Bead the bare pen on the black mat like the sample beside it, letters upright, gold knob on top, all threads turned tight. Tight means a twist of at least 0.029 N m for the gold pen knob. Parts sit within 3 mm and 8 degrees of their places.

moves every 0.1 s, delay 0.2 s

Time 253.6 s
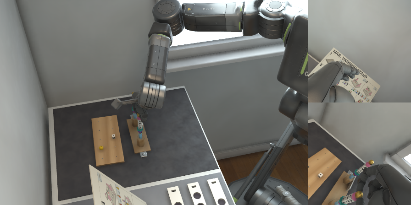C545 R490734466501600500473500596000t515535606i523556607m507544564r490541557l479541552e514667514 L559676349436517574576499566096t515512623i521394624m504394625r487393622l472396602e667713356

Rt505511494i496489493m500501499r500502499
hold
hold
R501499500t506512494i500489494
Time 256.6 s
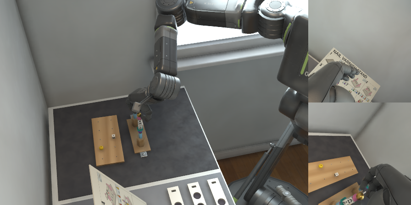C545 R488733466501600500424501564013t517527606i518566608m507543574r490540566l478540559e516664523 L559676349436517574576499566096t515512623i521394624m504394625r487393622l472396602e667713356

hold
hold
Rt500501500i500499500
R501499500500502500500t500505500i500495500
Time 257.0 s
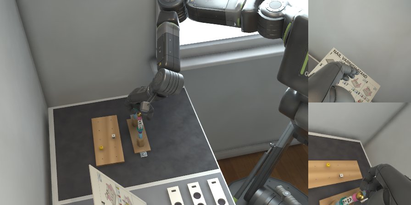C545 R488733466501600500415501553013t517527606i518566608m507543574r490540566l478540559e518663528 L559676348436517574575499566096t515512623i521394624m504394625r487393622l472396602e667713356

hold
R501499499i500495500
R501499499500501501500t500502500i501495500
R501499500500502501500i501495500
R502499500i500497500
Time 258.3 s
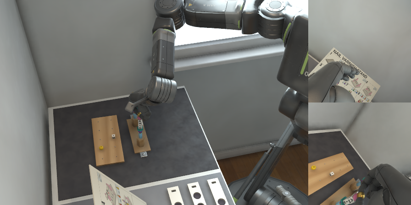C545 R489734466501600500447501585001t516534605i518557607m507543570r490540562l479540556e515665519 L559676349436517574575499566096t515512623i521394624m504394625r487393622l472396602e667713356

hold
Rt504512494m500500497r500501498l500501498
hold
Rt504511494i502488493m500501498
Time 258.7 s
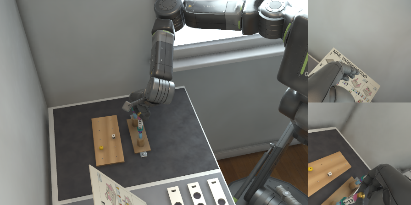C545 R489734466500600500447501585001t515534606i518557608m507543566r490540558l479540553e515666519 L559676349436517574576499566096t515512623i521394624m504394625r487393622l472396602e667713356

Rt502506497i501494497m500501500
Rt499500500i497500500m500500502r500499501l500499501
Rt499499500i494502500
Rt500498500i498501500m500499501
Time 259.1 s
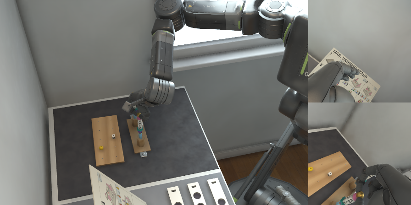C545 R489734466501600500447501585000t516535605i524556608m507544564r491541557l479541552e515666519 L559676348436517574575499566096t515512623i521394624m504394625r487393622l472396602e667713356

R501499500t501497500i500501499
Rt501496501i500503499
Rt501493501i499508499m500500503r500500503l500500502
Rt501496500i499506500m500500506
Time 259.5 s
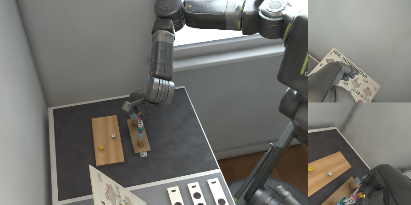C545 R489734466501600500447501585004t515532606i518560608m507543566r491540558l478540553e515666519 L559676348436517574575499566096t515512623i521394624m504394625r487393622l472396602e667713356

Rt501499500m500500506r500500503l500500504
Rt501501500m499501505r500500502
Rr500500502l500500503
Rr500500502
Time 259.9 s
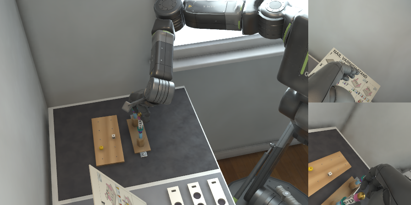C545 R489734466501600500447501585013t516527606i517566607m507543571r491539561l478540555e515666519 L559676348436517574576499566096t515512623i521394624m504394625r487393622l472396602e667713356

Rm500500501r500500502l501500502
Rr499501503
Rr499500502
Rr500501501
R502499501500499500500
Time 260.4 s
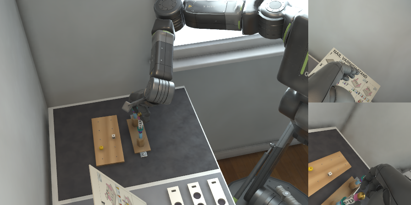C545 R489734466501600500447501585013t517528607i517566608m506543574r490540565l479539559e515666519 L559676348436517574576499566096t515512623i521394624m504394625r487393622l472396602e667713356

hold
R502498501500499500500
R502498501500494500500
R502498501500487500500
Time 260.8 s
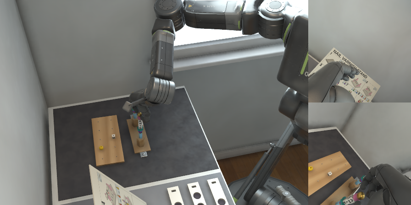C545 R489734466501600500446501584013t517528607i517566608m506543574r490540566l479540559e515666519 L559676348436517574576499566096t515512623i521394624m504394625r487393622l472396602e667713356

R501499501500479500500
R500499501500471500500
R500499500500470501500
R501499500499474501500
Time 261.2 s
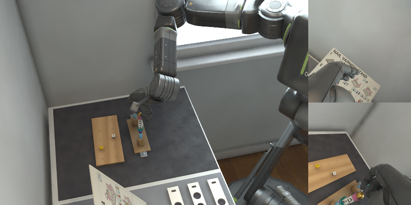C545 R489734466501600500429501570013t517528607i517566608m506543574r490540566l479540559e516665523 L559676348436517574576499566096t515512623i521394624m504394625r487393622l472396602e667713356

R501499500499483500500
R501498501500492500500
hold
R501499499
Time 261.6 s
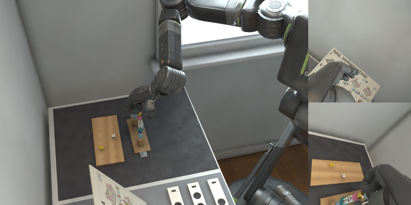C545 R489734467501600500410501544013t517528607i517566608m506543574r490540566l479540559e519663531 L559676349436517574576499566096t515512623i521394624m504394625r487393622l472396602e667713356

hold
Rt501505500i501495500
R501499500500501500500
Rt500504500i500495500e499497499
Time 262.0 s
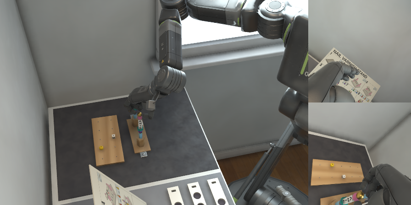C545 R489734466500600500410500544012t517528607i517566608m506543574r490540566l479540559e519663531 L559676348436517574575499566096t515512623i521394624m504394625r487393622l472396602e667713356

R501499500500501500500i500495500
R501499499500502500500t500501500i501495500
Rt500502500i501495500
R501499500500501500500t500501499i500498499
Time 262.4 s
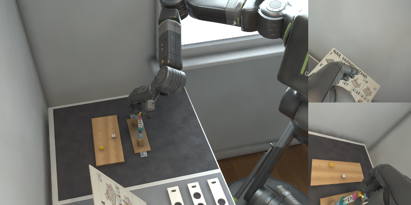C545 R489734466501600500411501545004t517533607i518560608m506543574r490540566l479540559e519662530 L559676349436517574575499566096t515512623i521394624m504394625r487393622l472396602e667713356

R501499501500501500500t501506496i501494496m500500497r500500498l500500498
R501499500500507500500t502511493i502490493r500500497
R501499500500515500500t501511494i502490494m500500497l501500497
R502499499500525500500t501512494i502488494m500500497r500500497
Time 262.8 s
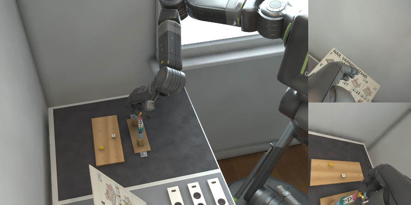C545 R489734467501600500412501547002t518533606i519558607m506544572r490540565l479540558e519663530 L559676349436517574575499566096t515512623i521394624m504394625r487393622l472396602e667713356

R502499499500535500500t501512495m500500497r500500497l501500498
R502498498500537500500m500500497l500500498e490504472
R502498499501533500500t503511495m500500497r499500497l500500498
R502498499501522500500
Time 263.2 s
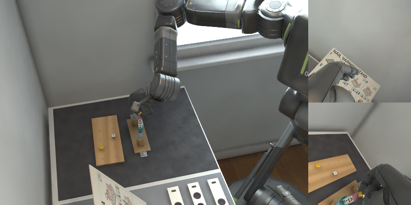C545 R489734466501600499437501578001t516535605i519557607m506544568r491540561l479540555e516665523 L559676349436517574575499566096t515512623i521394624m504394625r487393622l472396602e667713356

Rm500500497r500501497l500501498
R501498500500502500500
hold
Rt506511495m500501498r499501499l500501498
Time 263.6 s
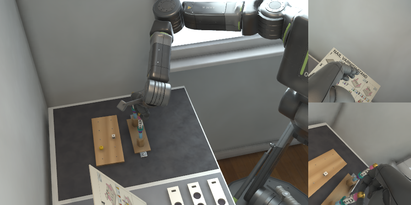C545 R489734466501600500459501591000t514535605i519557607m506544565r490541558l479540553e514666517 L559676348436517574576499566096t515512623i521394624m504394625r487393622l472396602e667713356

hold
hold
Rr500501499
hold
hold
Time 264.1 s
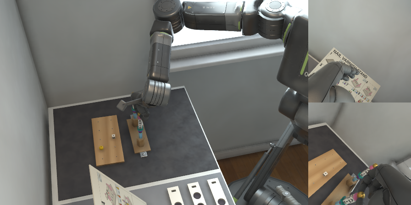C545 R489734466501600500459501591001t515535605i519557607m506545563r490542557l478542551e514666516 L559676348436517574575499566096t515512623i521394624m504394625r487393622l472396602e667713356

hold
Rt503506497i501494497
Rt499500500i500499500
Rt500499500i500501500
R502499500t501498500i500501500
Rt501497500i500501499
Rt501497501i500502499
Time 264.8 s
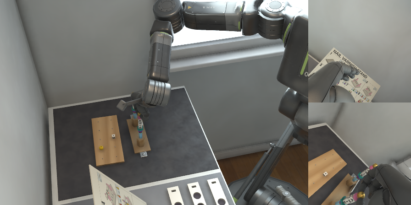C545 R489734466501600500459501591003t514534606i519559608m506545563r490542556l478542551e514666516 L559676348436517574575499566096t515512623i521394624m504394625r487393622l472396602e667713356

Rt501493501i499507499m500499504r500500503l500499503
Rt502495500m500498507r500499504
Rt501498500m500498507r500497504l501498506
Rt501501500i499501501m500500506r500499505l500499504
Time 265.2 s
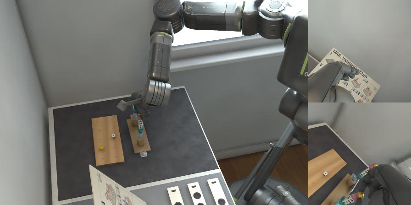C545 R490734466501600500459501591009t515529607i518562607m506544564r490542557l478541551e514666516 L559676348436517574576499566096t515512623i521394624m504394625r487393622l472396602e667713356

Ri500500501m500501505l500500503
Rr500501503l500500502
Rr500500502
Rr500500502l501500501
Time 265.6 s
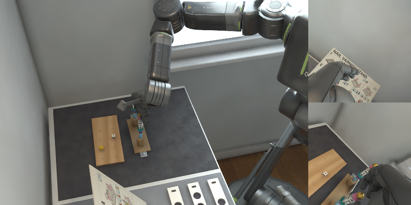C545 R490734466501600500459501591012t517528607i517566608m506543572r490540563l478540557e514666516 L559676348436517574576499566096t515512623i521394624m504394625r487393622l472396602e667713356

Rl501500501
R501494501t500494500i499505499r500500501
R501485501500499501500t498489501i498511499
R502476500500495501500t498490502
R504470500500489500500t499494500i499506500
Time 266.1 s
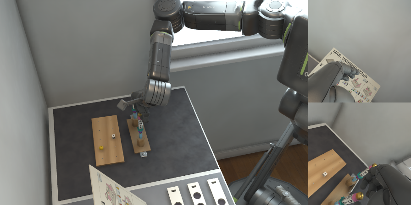C545 R489732466501600500459500591017t517525607i517569607m506544574r490541566l479540559e514666517 L559676348436517574575499566096t515512623i521394624m504394625r487393622l472396602e667713356

R507466502500484500500
R510463503500482500500
R512464503500482500500
R513468503500483500500
